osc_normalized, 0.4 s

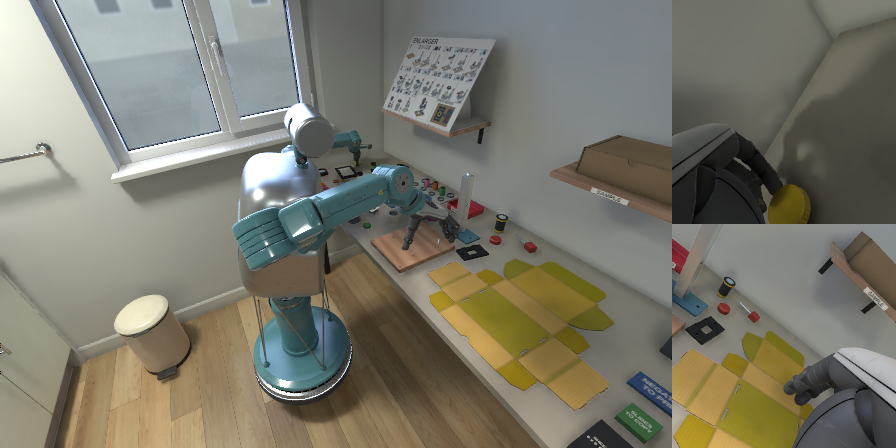R 382 -385 1042, 0 0 -100, 100 0 0, 96, tips 15 -12 123, 21 106 124, 4 106 125. L 530 718 766, 0 0 -100, -24 -97 0, 18, tips 17 -23 107, 17 -68 108, 6 -44 68. Base. Camera 49 -941 1541, 15 81 -57, 97 -25 -9

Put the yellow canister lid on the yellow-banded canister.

[0.000, 0.000, 0.000, 0.000, 0.000, 0.000, -1.00, 0.000, 0.000, 0.000, 0.000, 0.000, 0.000, 0.000, 0.000, 0.000, -0.349, -0.083, 0.210, 0.004, -0.004, 0.388, 0.69, 0.002, 0.012, 0.002, 0.000, -0.011, 0.002, 0.000, 0.000, -0.007, 0.000, 0.000, 0.000]
